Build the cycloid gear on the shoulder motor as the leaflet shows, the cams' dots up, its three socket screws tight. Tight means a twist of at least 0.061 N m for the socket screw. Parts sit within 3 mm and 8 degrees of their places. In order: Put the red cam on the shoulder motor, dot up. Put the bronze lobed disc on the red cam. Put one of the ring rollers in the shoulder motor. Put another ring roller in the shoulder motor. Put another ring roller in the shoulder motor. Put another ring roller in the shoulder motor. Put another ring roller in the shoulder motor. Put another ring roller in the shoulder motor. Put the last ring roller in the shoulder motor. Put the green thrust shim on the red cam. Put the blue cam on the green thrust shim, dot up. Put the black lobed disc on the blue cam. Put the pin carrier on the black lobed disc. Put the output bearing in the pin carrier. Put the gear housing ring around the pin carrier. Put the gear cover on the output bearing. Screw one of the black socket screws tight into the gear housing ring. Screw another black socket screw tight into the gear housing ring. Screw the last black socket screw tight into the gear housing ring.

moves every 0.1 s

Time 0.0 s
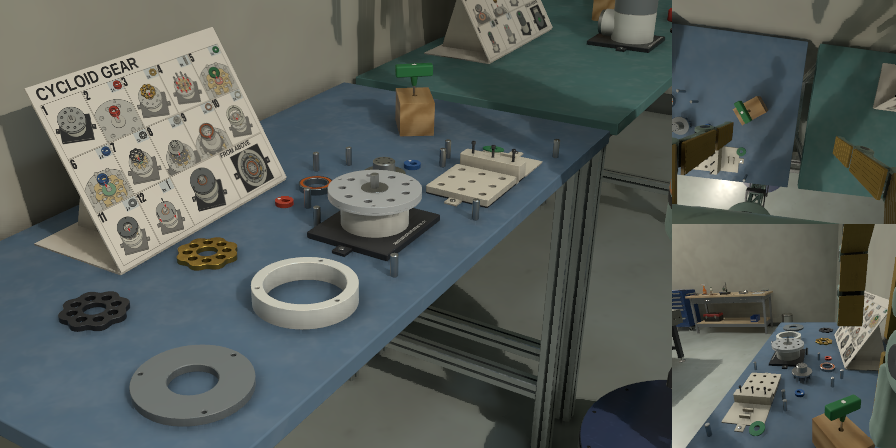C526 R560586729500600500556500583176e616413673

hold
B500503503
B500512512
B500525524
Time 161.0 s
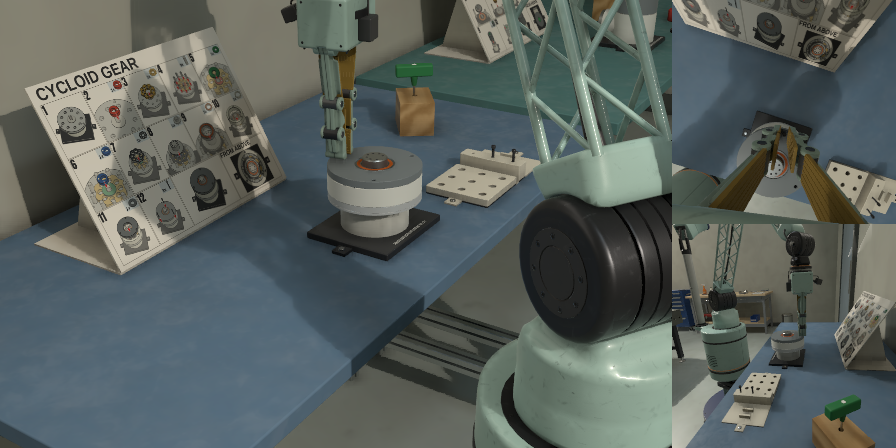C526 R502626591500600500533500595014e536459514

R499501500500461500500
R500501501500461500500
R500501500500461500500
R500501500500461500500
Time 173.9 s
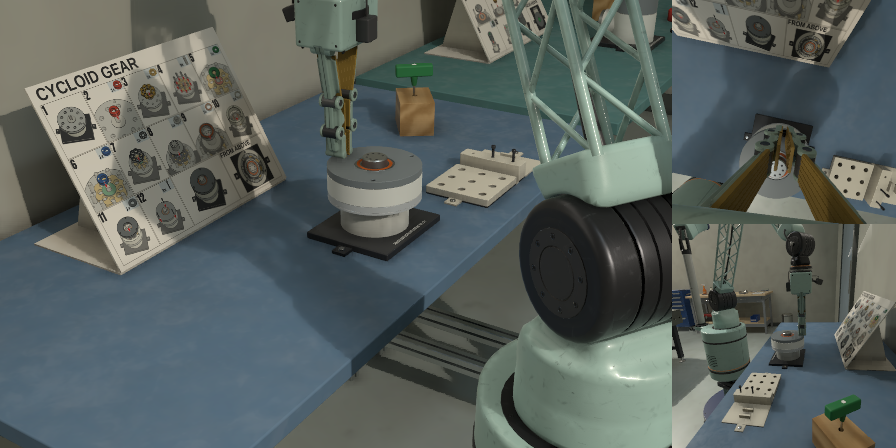C526 R502626591500600500555500583007e536459515

R500500500500539500500
R500500500500539500500
R500500500500539500500
R500500500500539500500
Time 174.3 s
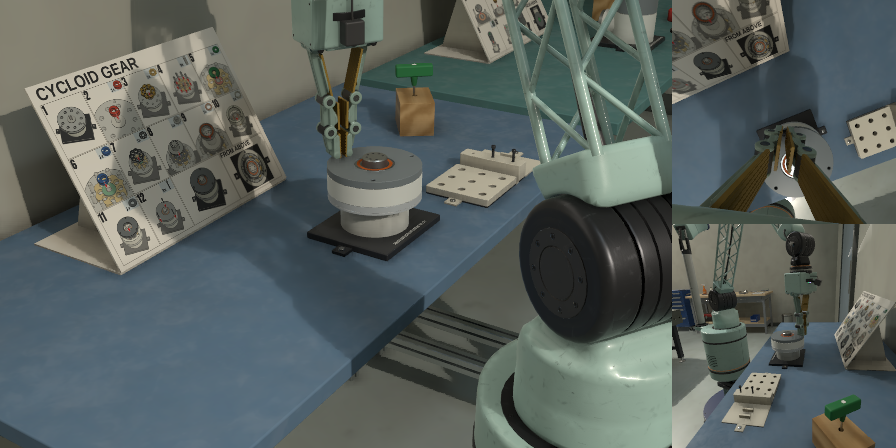C526 R502626591500600500593500537007e536459515

R500500500500538500500
R500500500500538500500
R500500500500539500500
R500500500500539500500
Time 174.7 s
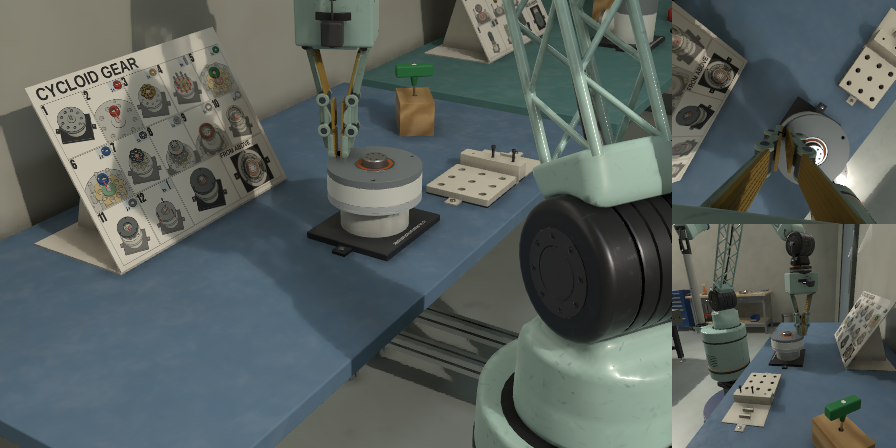C526 R502626591500600500598500478007e536459515

R499500500500539500500
R499500500500539500500
R499500500500539500500
R500500500500539500500
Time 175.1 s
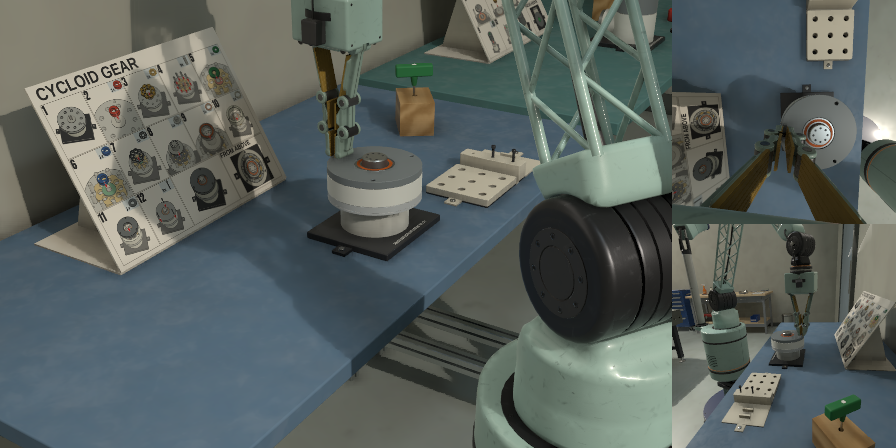C526 R502626591501600500568500426007e536459515

R500500500500539501500
R499500500500539501500
R499500500500539500500
R499500500500539499500
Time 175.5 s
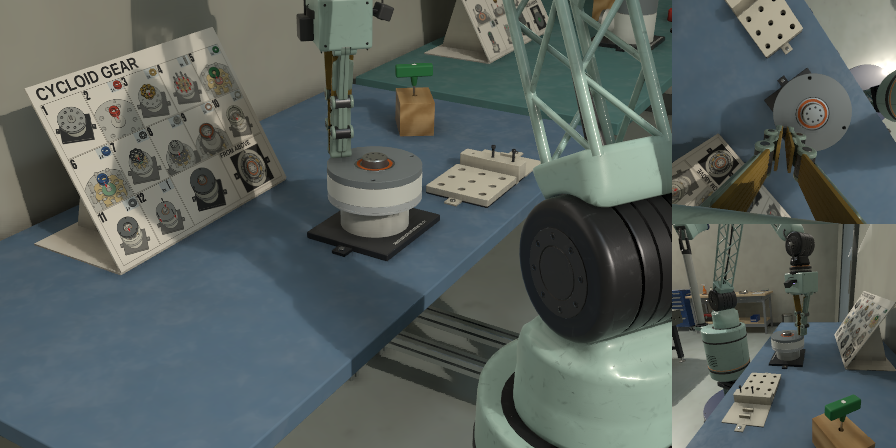C526 R502626591500600500513500401007e536459515

R499500500500539500500
R499500500500538501500
R500500500500539501500
R500500500500539500500
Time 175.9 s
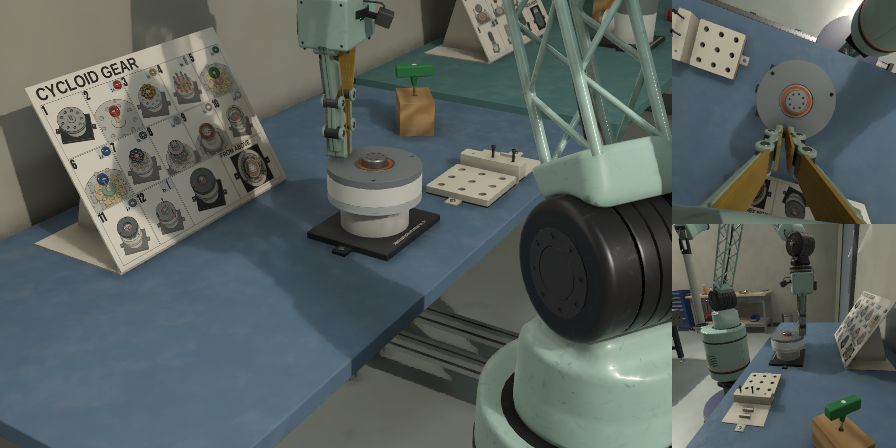C526 R502626591500600500455500411007e536459515

R500500500500539500500
R499500500500536500500
R499500500500522500500
hold
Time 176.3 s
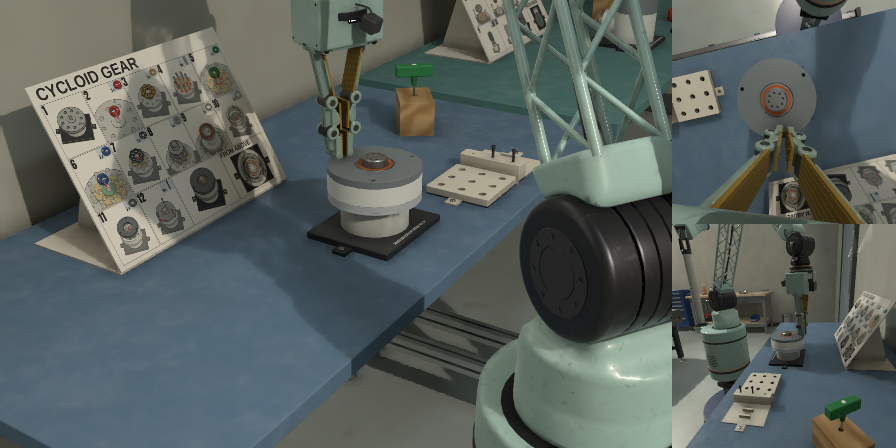C526 R502626591500600500418500443006e536459515

hold
hold
R500500500500500500510
R500500500500500500508
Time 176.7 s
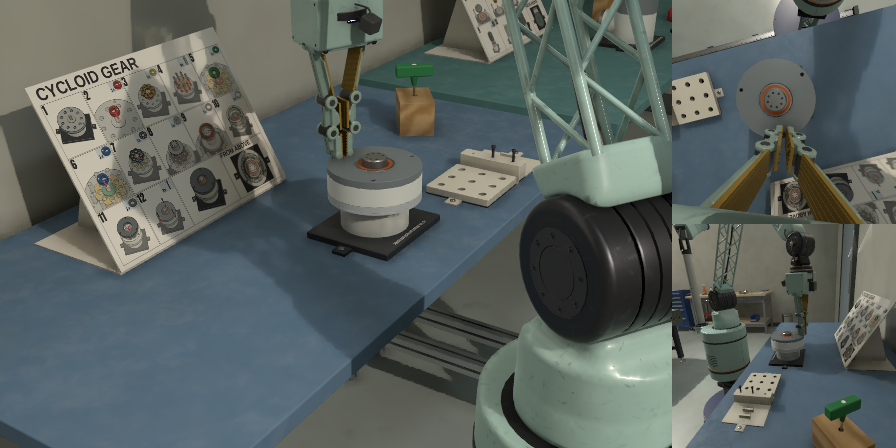C526 R502626591500600500417500444006e536459515

hold
hold
R500501500500491500500
R500501500500475500500
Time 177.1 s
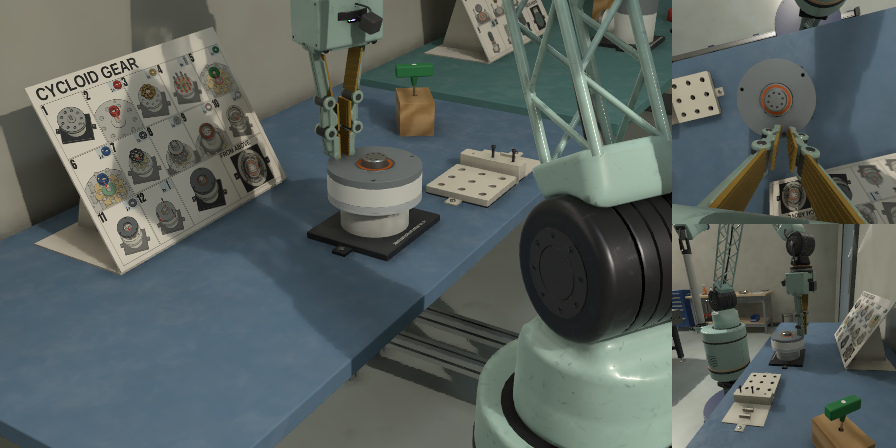C526 R502626591500600500420500439014e536459515

R500501500500463500500
R500501500500460500500
R500501500500461500500
R500501500500461500500
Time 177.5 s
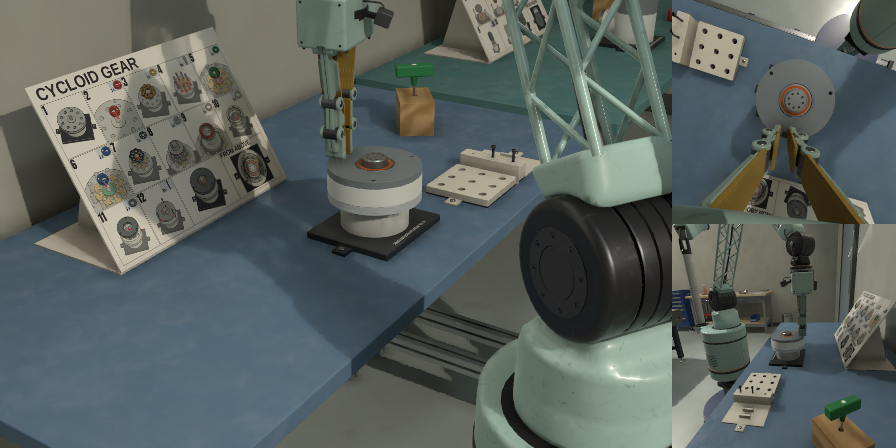C526 R501626591500600500467500406014e536459514

R500501500500460500500
R500501499500461500500
R500501500500461500500
R501501500500461500500
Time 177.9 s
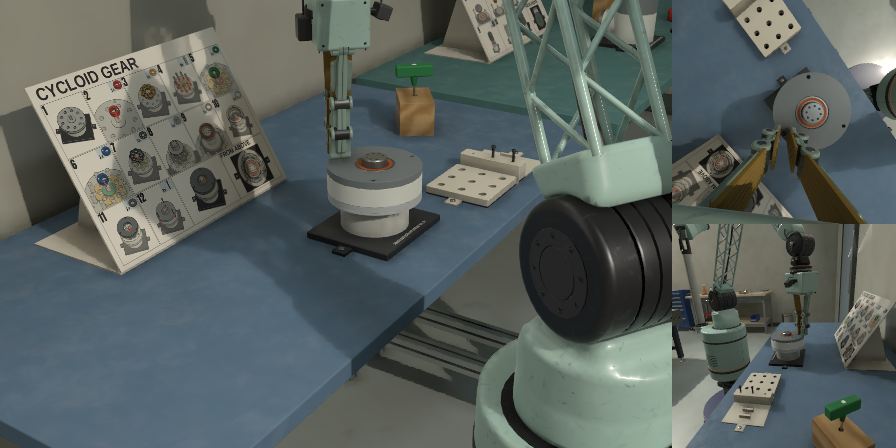C526 R501626591500600500527500404014e536459514

R501501500500461500500
R500501500500461500500
R500501501500461500500
R500501501500461500500
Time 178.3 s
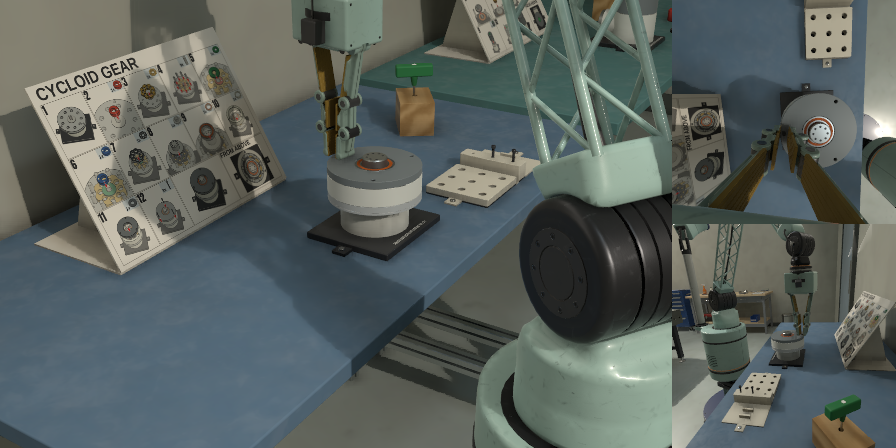C526 R502626591500600500577500436014e536459514

R500501500500461500500
R500501500500461500500
R500501500500461500500
R499501501500461500500
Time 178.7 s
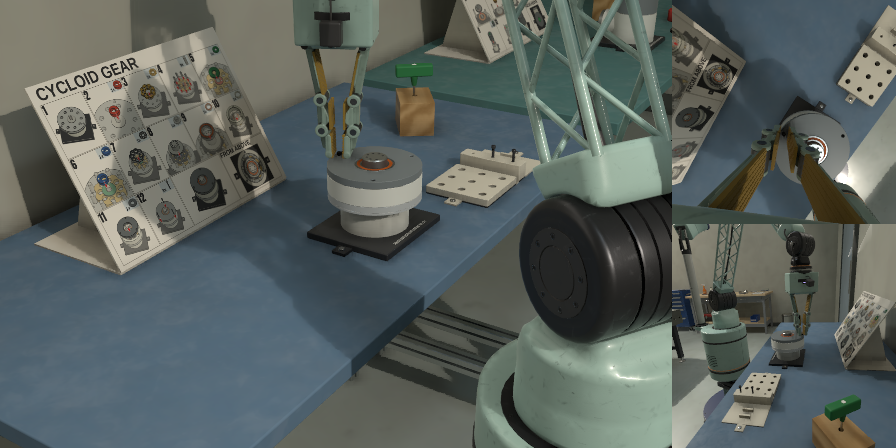C526 R502626591500600500600500491014e536459514

R500501500500461500500
R500501500500461500500
R500501500500461500500
R500501500500461500500
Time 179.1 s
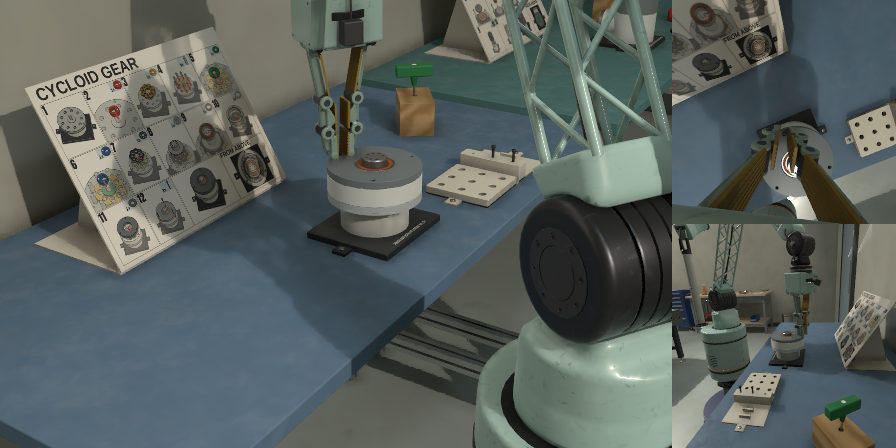C526 R501626591500600500587500549014e536459515

R500501500500461500500
R500501500500461500500
R500501500500461500500
R501501500500461500500
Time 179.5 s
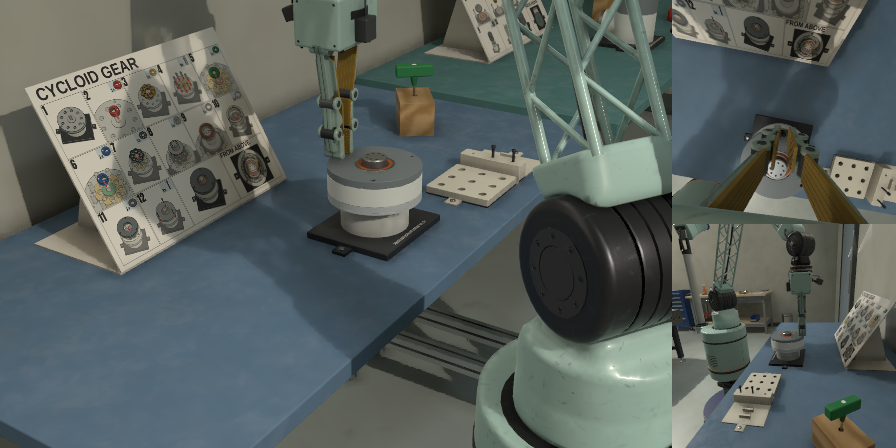C526 R501626591500600500544500590014e536459515

R500501500500461500500
R500501500500461500500
R500501500500461500500
R500501500500461500500
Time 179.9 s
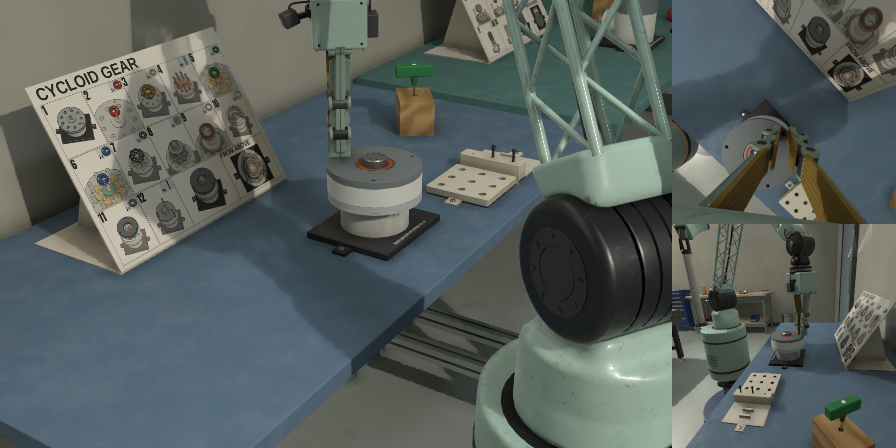C526 R502626591500600500485500599014e536459515

R500501500500461500500
R499501500500461500500
R499501500500461500500
R500501500500461500500
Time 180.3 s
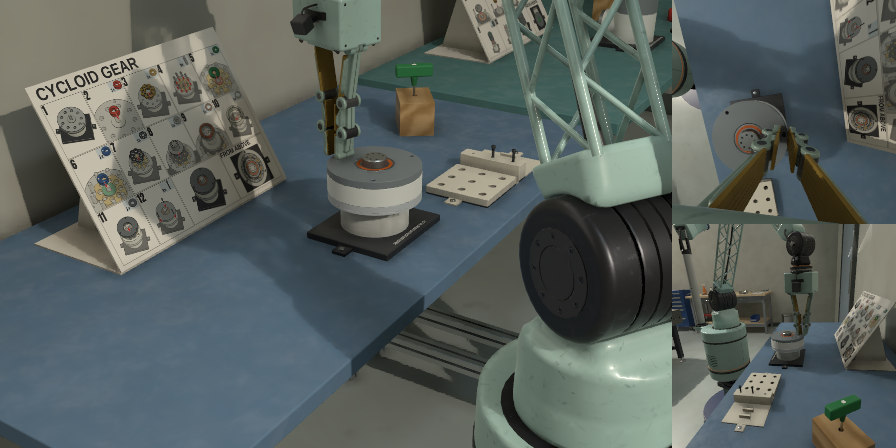C526 R501626591500600500431500573014e536459515

R500500500500461500500
R500500500500461500500
R500500500500461501500
R500500500500460501500
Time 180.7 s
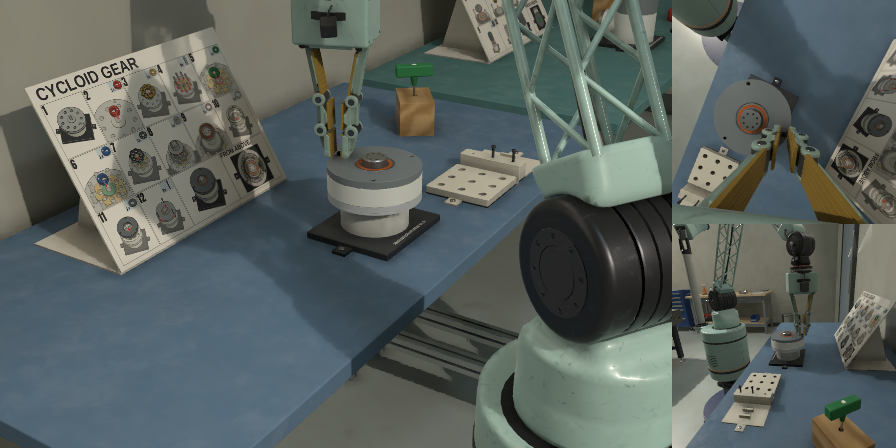C526 R501626591500600500402500520014e536459514

R500501501500461500500
R500501500500467500486
R500500500500483500500
hold
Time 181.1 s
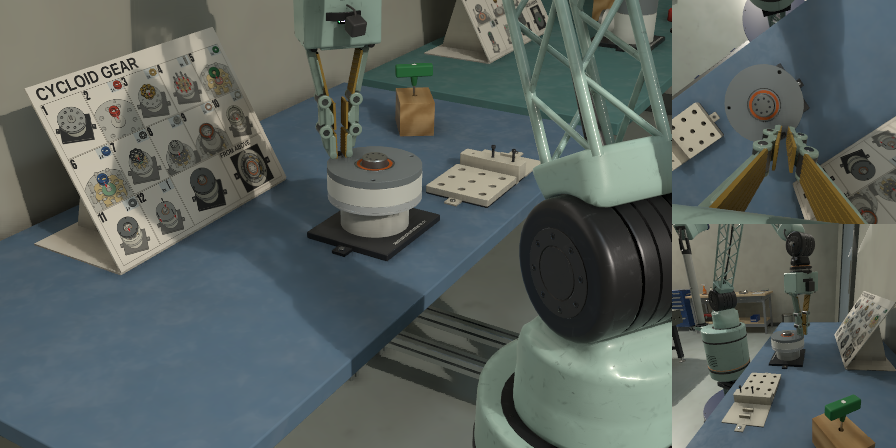C526 R502626591500600500403500475008e536459514

R500500500500500500500
R500500500500507500500
R500500500500522500500
R500500500500535500500
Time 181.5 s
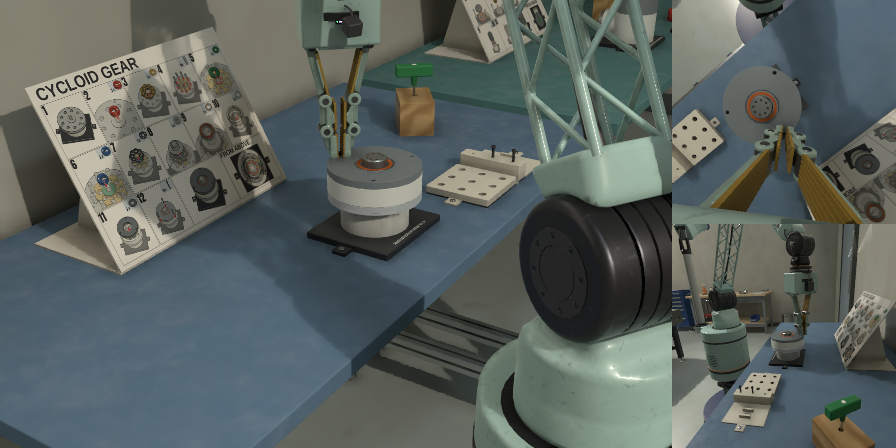C526 R502626591500600500401500490007e536459514

R500500500500539500500
R500500500500539500500
R500500500500539500500
R500500500500539500500
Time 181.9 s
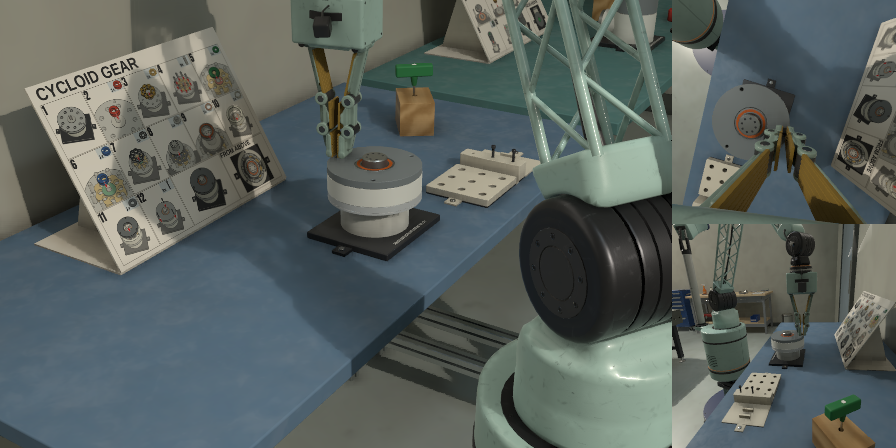C526 R502626591500600500413500549007e536459514

R500500500500538500500
R500500500500538500500
R500500500500539500500
R500500500500539500500
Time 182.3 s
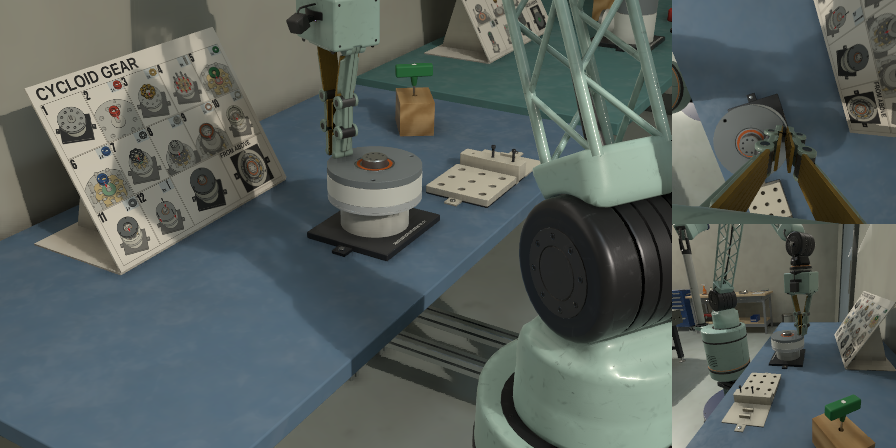C526 R502626591500600500455500589007e536459514

R500500500500539500500
R500500500500539500500
R500500500500539500500
R500500500500539500500
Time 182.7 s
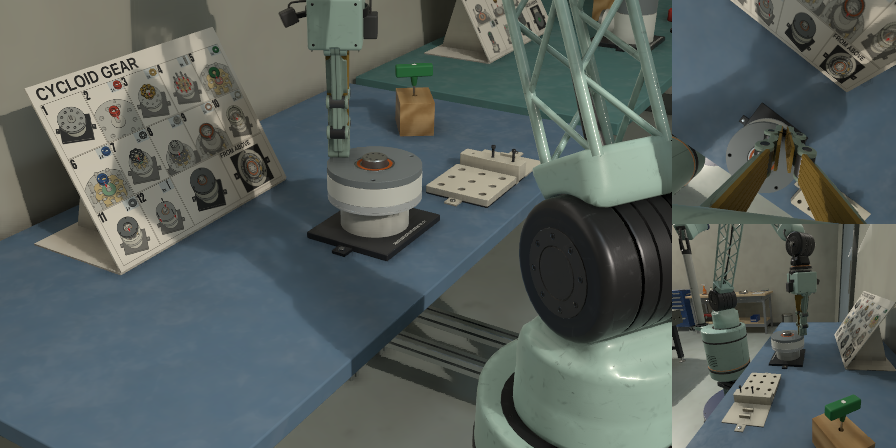C526 R502626591500600500514500599007e536459514

R500500500500539500500
R500500500500539500500
R500500500500539500500
R500500500500539500500
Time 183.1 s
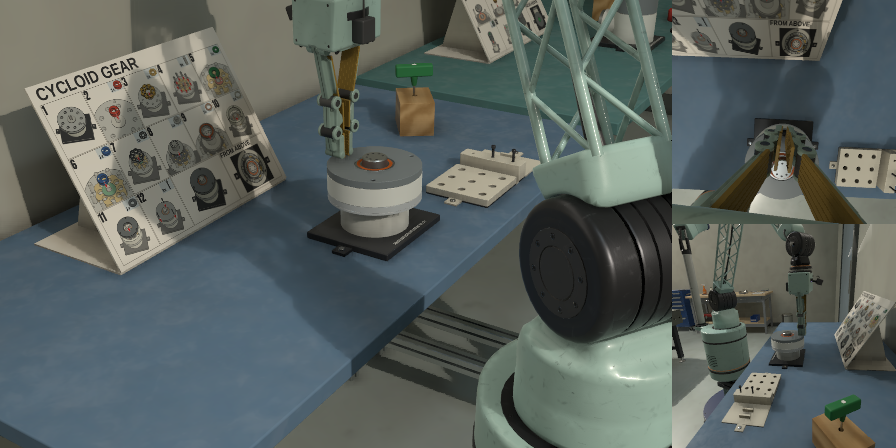C526 R502626591500600500568500573007e536459514

R500500500500539500500
R500500500500539500500
R500500500500539500500
R500500500500539500500
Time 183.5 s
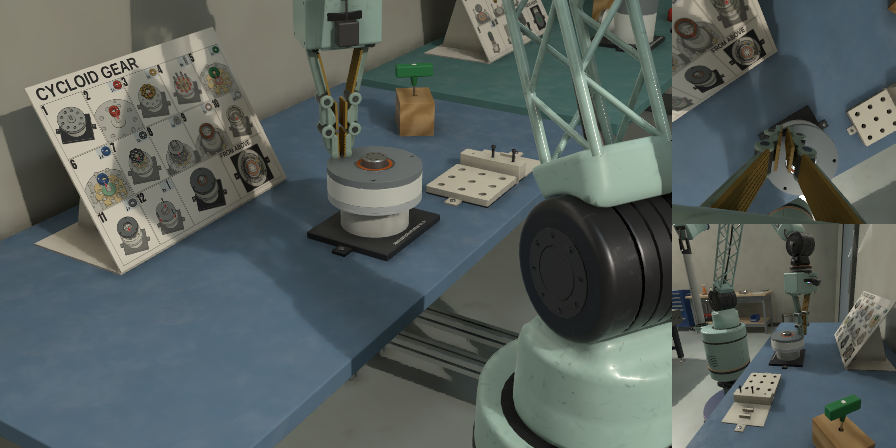C526 R502626591500600500598500522007e536459514

R500501500500539500500
R500501500500539500500
R500501500500539501500
R500501500500540501500
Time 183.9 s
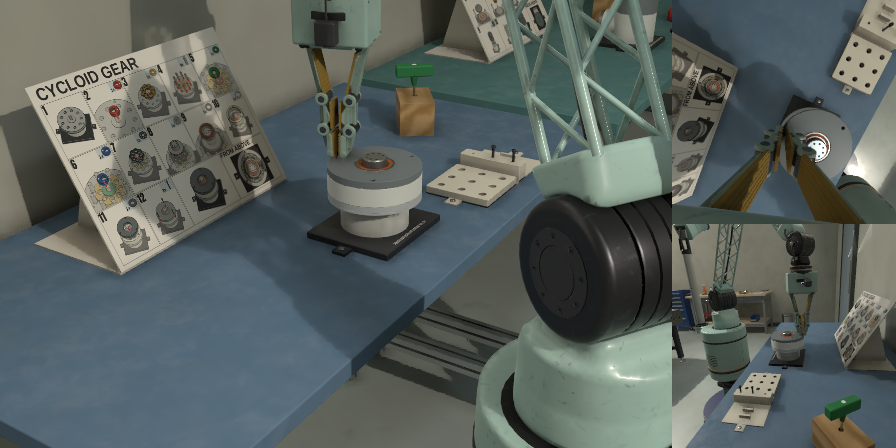C526 R502626591500600500593500463006e536459514

R500501500500540500500
R499501500500540499500
R499501500500539500500
R500501500500539501500
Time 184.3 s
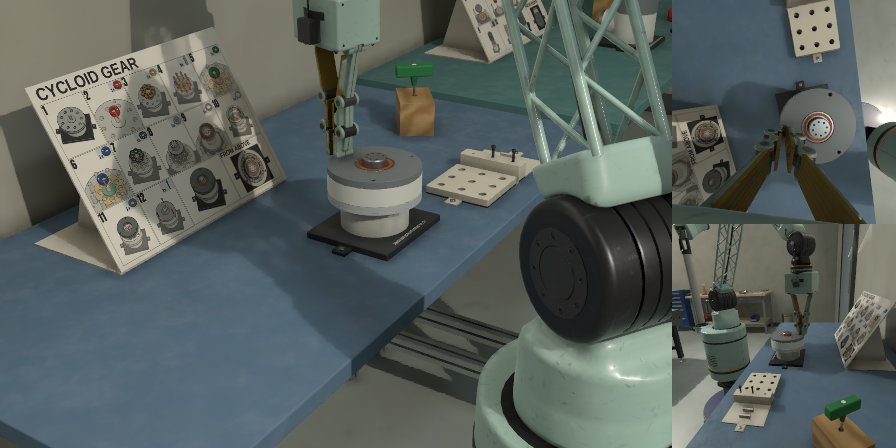C526 R502626591501600500554500416007e536459514

R500501500500539501500
R500501500500539500500
R500501500500539500500
R500501500500539500500
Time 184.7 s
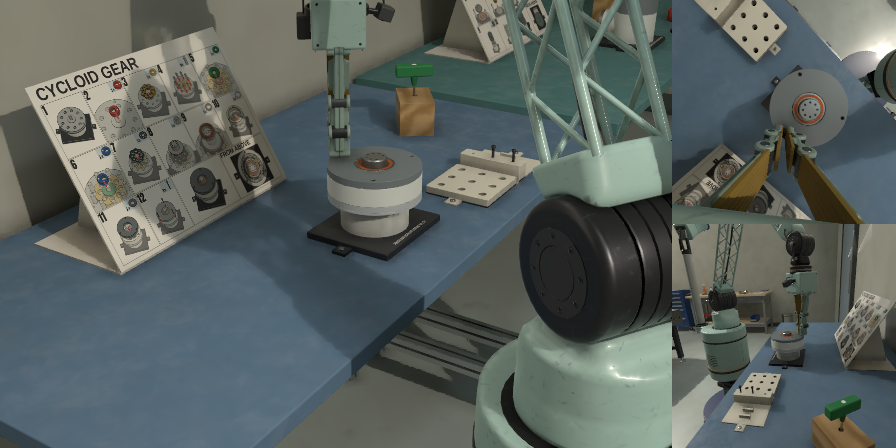C526 R502626591500600500497500400007e536459514

R500501500500539500500
R500501500500539500500
R500501500500539500500
R500501500500539500500
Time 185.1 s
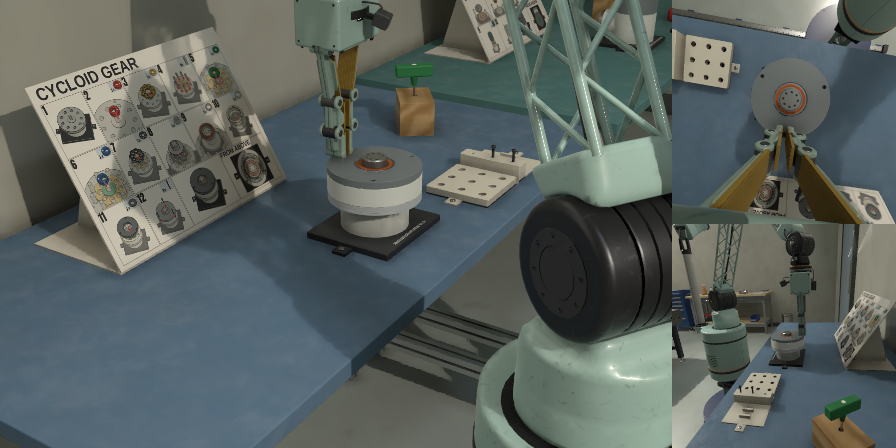C526 R502626591500600500441500419007e536459514

R500501500500535500500
R500501500500521500500
hold
hold
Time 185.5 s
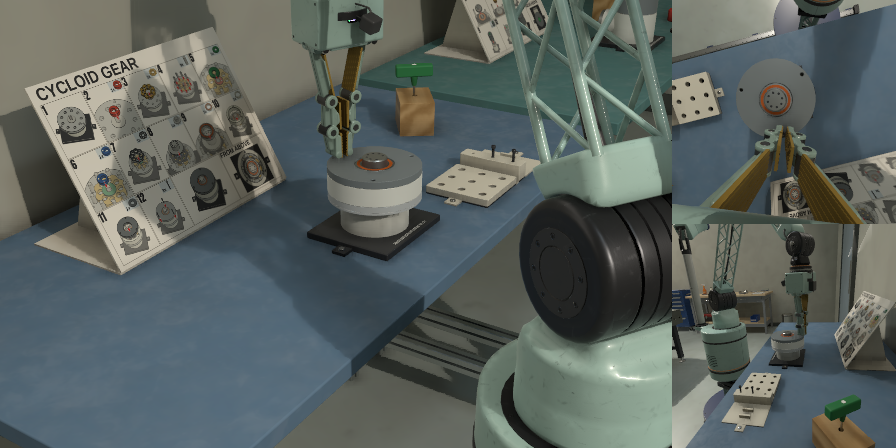C526 R502626591500600500417500444006e536458514

R500501500500500500512
hold
hold
hold
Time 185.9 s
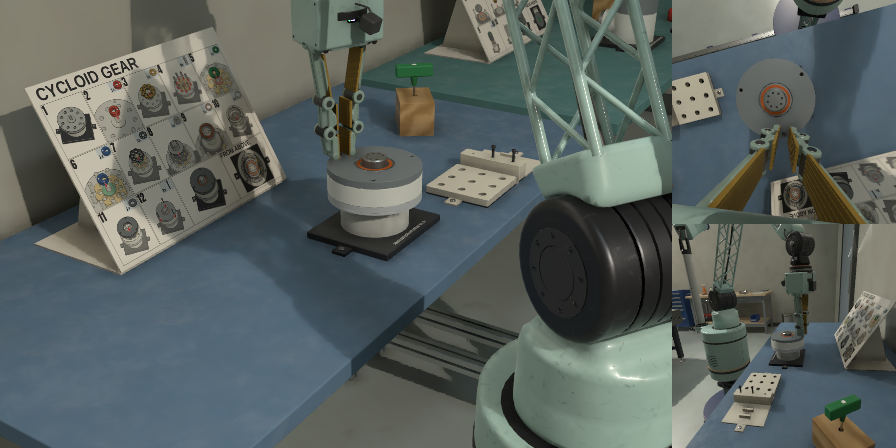C526 R502626591500600500417500444018e536458514

hold
R501495501
R503485502500499500506
R508481505500492500500
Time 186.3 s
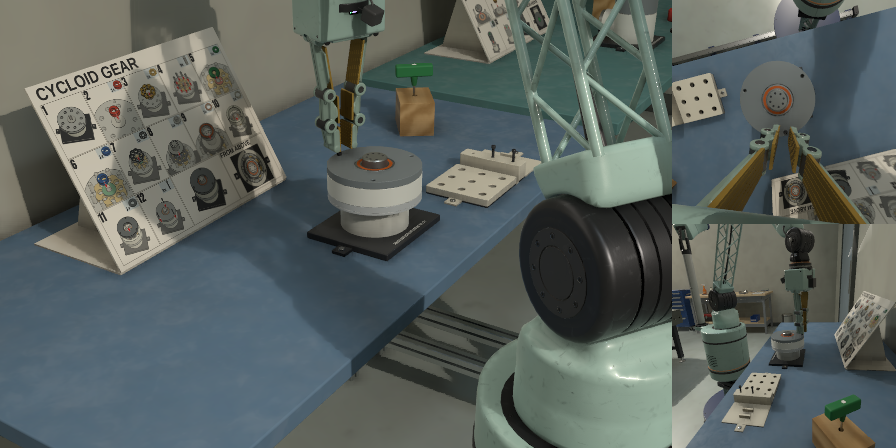C526 R503622591500600500418500442018e537458513

R515484510500482500500
R521493515500473500500
R526500518500468500500
R528506520500466499500
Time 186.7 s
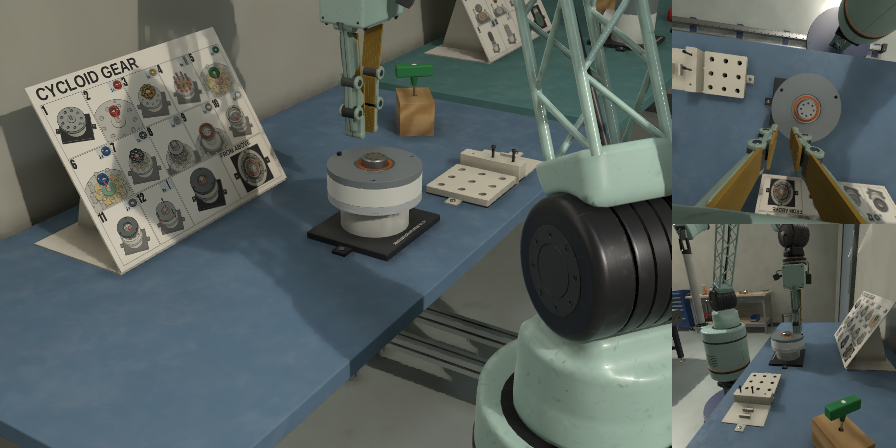C526 R512620598499600500449499414024e542457514

R529507520500466499500
R529507520500466499500
R530507520501466499500
R529507520501466499500
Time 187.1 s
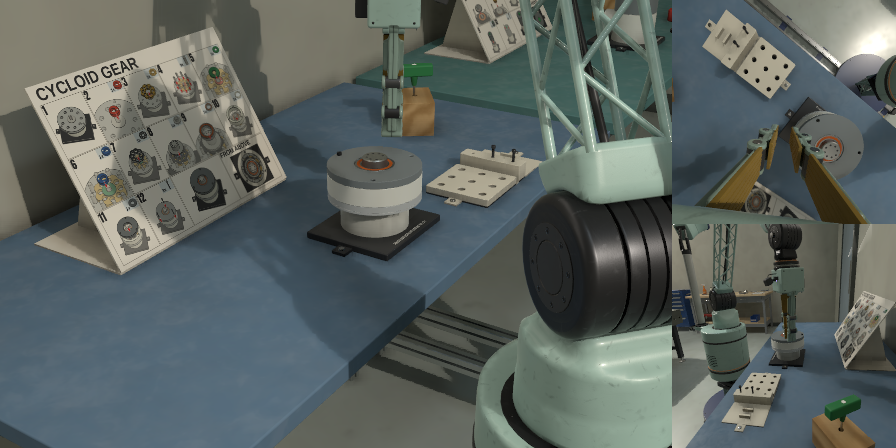C526 R525623607499600499500499400024e547460521

R529507520501466499500
R529508520501466499500
R530507519501466499500
R529507520502466499500
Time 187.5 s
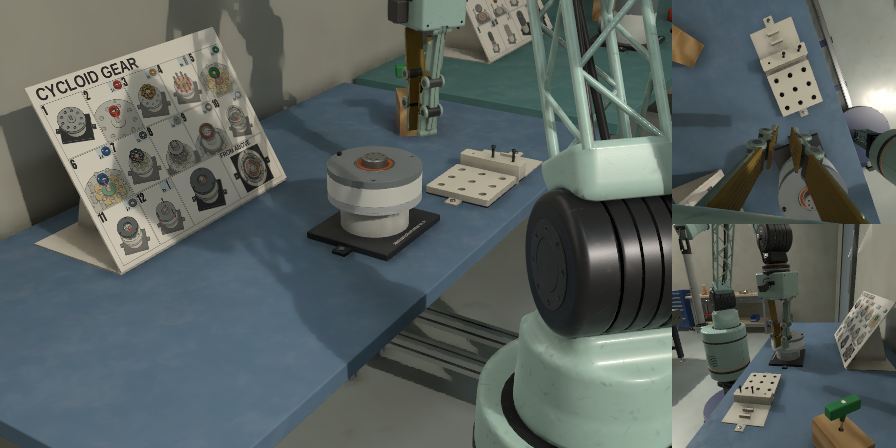C526 R538626616499600499550500414024e553463528

R529508520502466499500
R529507519501466499500
R529507520501466499500
R529508520501466499500
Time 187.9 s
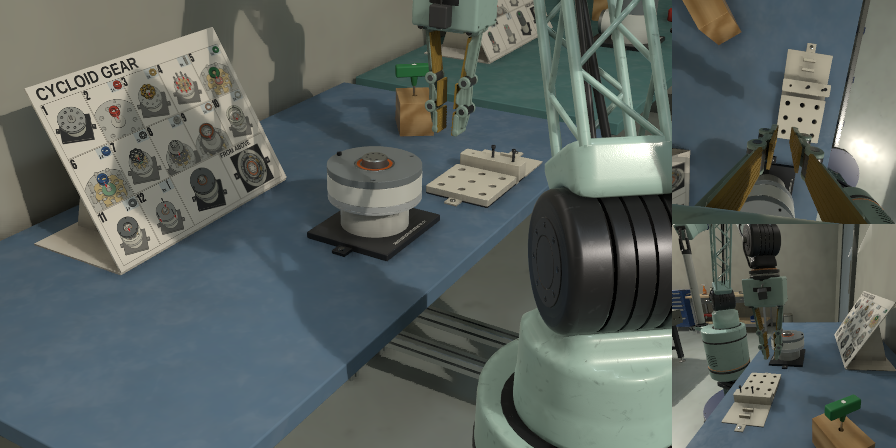C526 R551629624499600499587500451024e559467535

R529507520501466499500
R529507520501466499500
R530508520501467499500
R529507519501467499500
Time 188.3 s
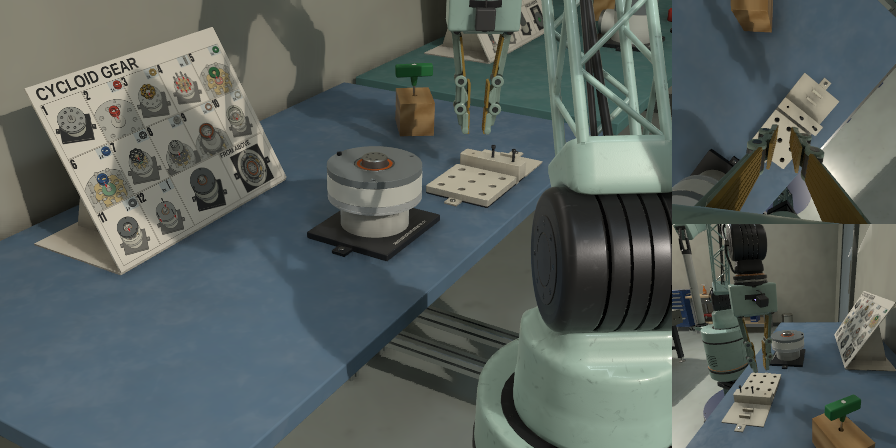C526 R564633633499600499600501501024e566472542

R524507517502471499500
R518506513502476499500
R513507508501484499500
R508510505501492499500
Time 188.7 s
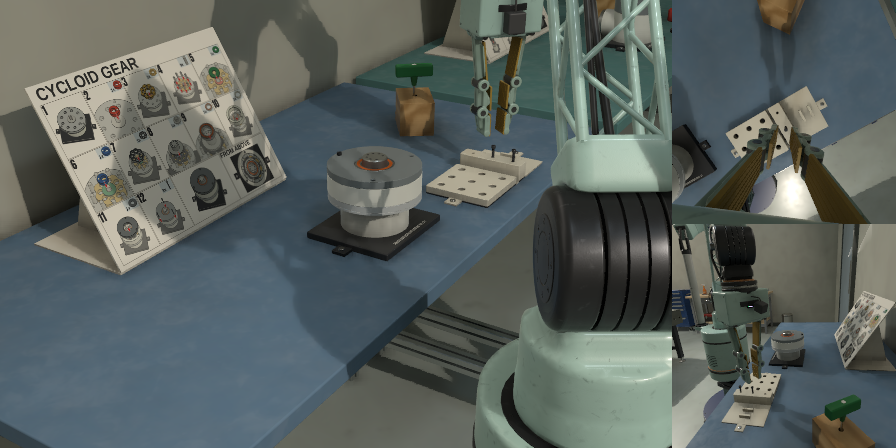C526 R571636638499600499595501532024e570476547

R504507503
R501502501
hold
R500500500500500500500
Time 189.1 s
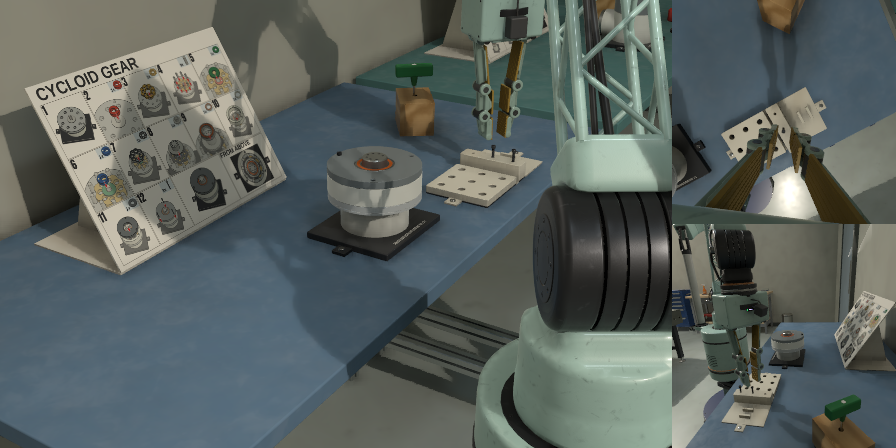C526 R572637639500600500594500533024e570477548

hold
hold
R499501499500496500500
R500502499500490500500
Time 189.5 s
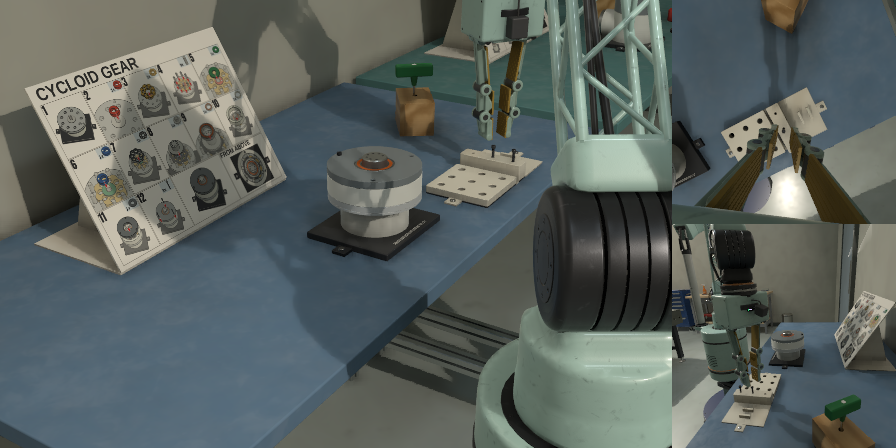C526 R572637639500600500593500538024e570477548

R500504500500484500500
R500505500500481500500
R499507500500482500500
R500508499500487500500
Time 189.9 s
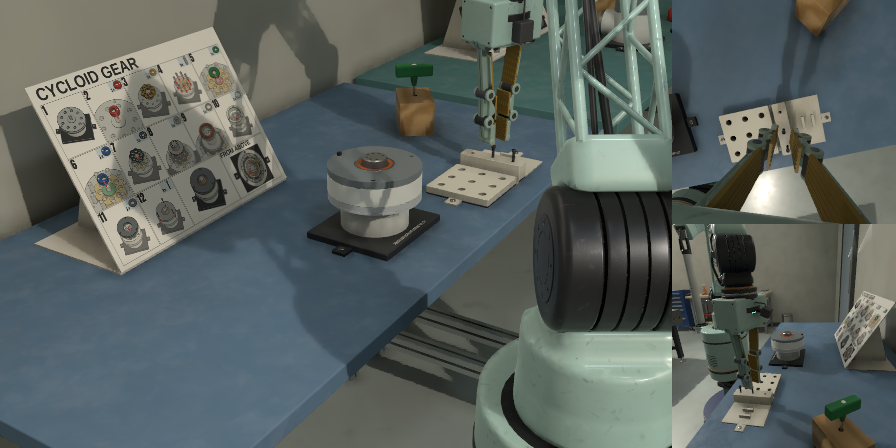C526 R572640639500600500580500561024e570478549

R500510500500493500500
R500510500501498500476
R500506500
R500501500500500500500
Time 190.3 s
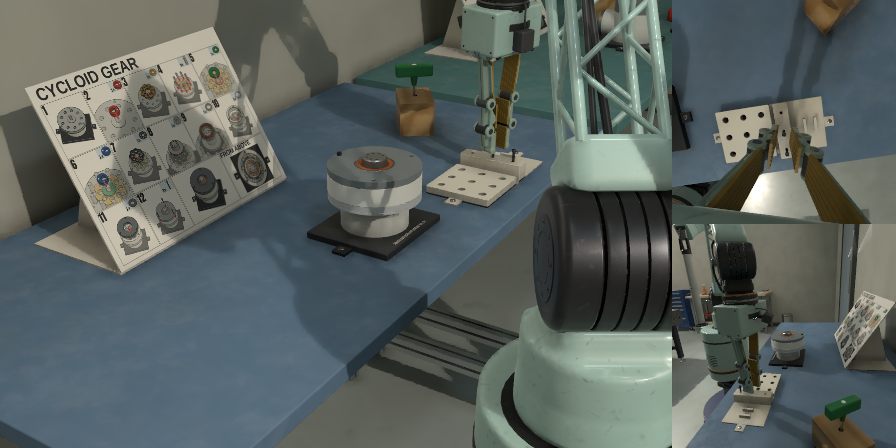C526 R572643639500600500577500564019e570479551

hold
R500500500
hold
R500499500
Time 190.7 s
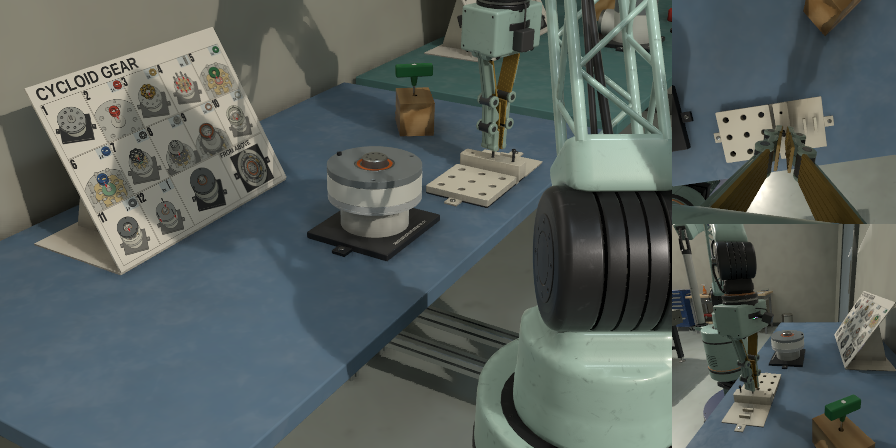C526 R572643639500600500577500564007e570479551

R500491500
R500479500
R499463498
R496456496500498500500
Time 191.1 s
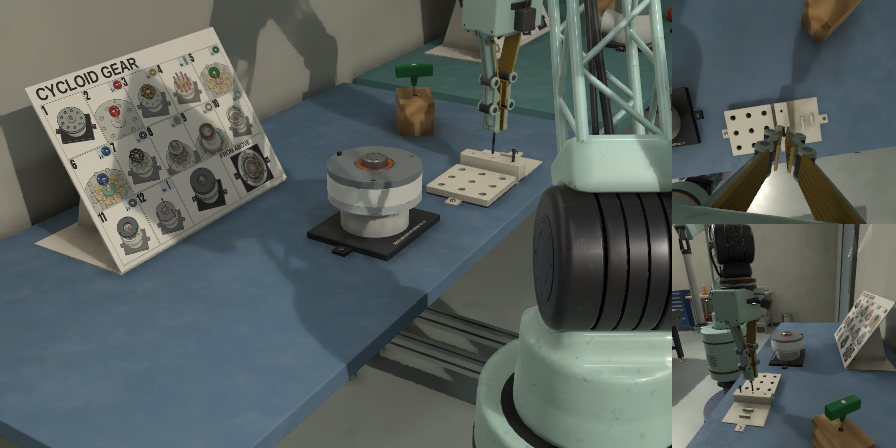C526 R571631638500600501577500564007e570475546

R491464489499486500500
R486480483499473500500
R482491479499467500500
R480492477499466500500
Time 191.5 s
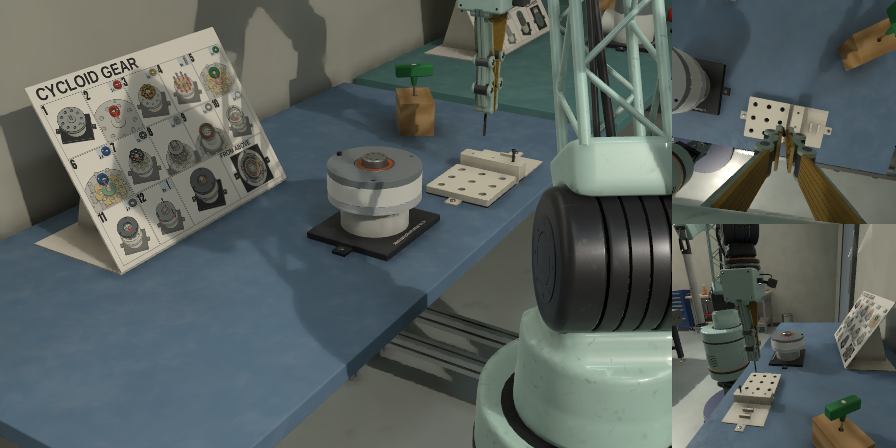C526 R565622630500600501545499589007e567468536

R480493477499466500500
R481493477499466500500
R481493476499466500500
R480492476498466500500
